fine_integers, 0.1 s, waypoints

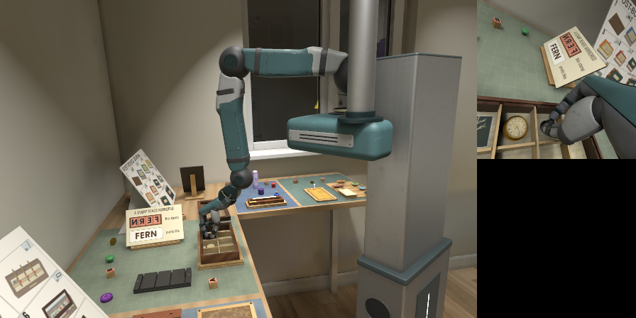R 415 289 39, -6 13 -99, 90 44 1, 1, tips 16 35 124, 16 58 125, 7 45 66. Base. Camera -399 738 503, 79 -57 -21, -60 -80 -5
41534,28869,3928,-16023,-25662,-1185,136,1643,3494,12411,1584,5795,12526,676,4465,6632,0,0,0

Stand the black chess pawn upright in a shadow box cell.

41483,28895,3932,-16108,-25605,-1148,0,1650,3523,12407,1607,5798,12553,674,4464,6619,0,0,0
